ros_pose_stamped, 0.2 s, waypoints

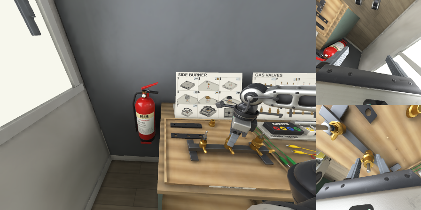R 254 -467 97, 0 0 -100, 45 -89 0, 44. L 455 101 477, 0 0 -100, 0 100 0, 110. Base. Head -29 32. Camera 119 -43 463, 75 -41 -52, -48 -88 0
right_pose: {position: {x: 0.2540, y: -0.4673, z: 0.0974}, orientation: {x: 0.972, y: 0.234, z: -0.001, w: 0.000}}
right_gripper: {position: 0.0443}
left_pose: {position: {x: 0.4549, y: 0.1005, z: 0.4767}, orientation: {x: -0.001, y: 1.000, z: -0.001, w: 0.001}}
left_gripper: {position: 0.1100}
base: {forward: 0.0000, left: 0.0000, turn_left: 0.000}
head: {pan: -0.501, tilt: 0.551}

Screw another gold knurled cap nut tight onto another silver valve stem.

right_pose: {position: {x: 0.2540, y: -0.4673, z: 0.0973}, orientation: {x: 0.895, y: 0.446, z: -0.001, w: 0.000}}
left_pose: {position: {x: 0.4549, y: 0.1008, z: 0.4765}, orientation: {x: -0.001, y: 1.000, z: -0.001, w: 0.000}}
